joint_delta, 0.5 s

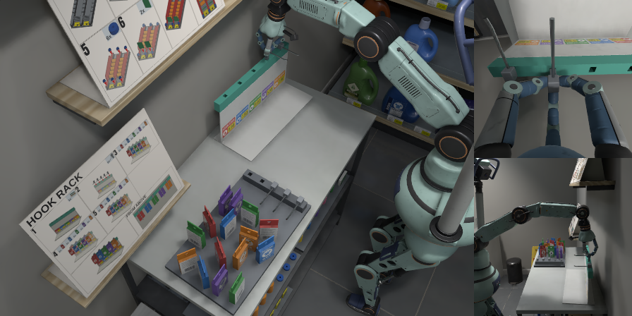R joints 11 51 39 3 76 -63, 695 -132 1096, 17 0 -99, 62 78 10, 16, tips 0 -16 146, 15 9 146, -12 7 145. Torso joints 307. Base. Camera 107 1094 2184, 31 -53 -79, -86 -50 0

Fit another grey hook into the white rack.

R500504505500491500485t500506497i495494497m503498499 B500500500
